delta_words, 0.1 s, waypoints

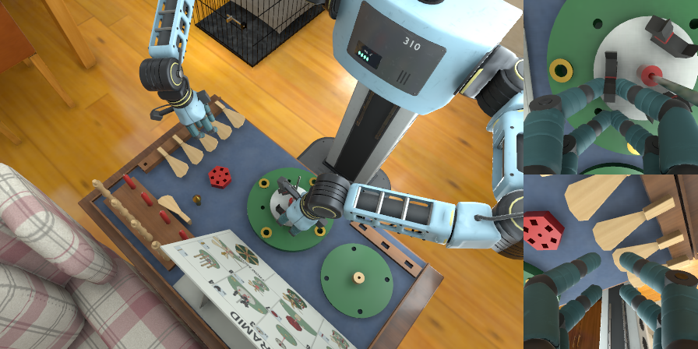R -126 765 509, 29 95 8, -27 0 96, 16, tips 19 -17 131, 19 16 131, -19 17 131, -19 -17 131. L 96 815 275, -21 97 12, 68 5 74, 3, tips 19 9 129, 19 -10 130, -19 -5 131, -19 5 131. Base. Camera 884, 2 90 44, 100 -3 0

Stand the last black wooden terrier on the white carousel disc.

R right 0 tipaway 0 close 1t500501500i500500500m500499500r500500500 L right 0 tipaway 0 close 3t500479488i500534476m500534474r500466474 B500500500
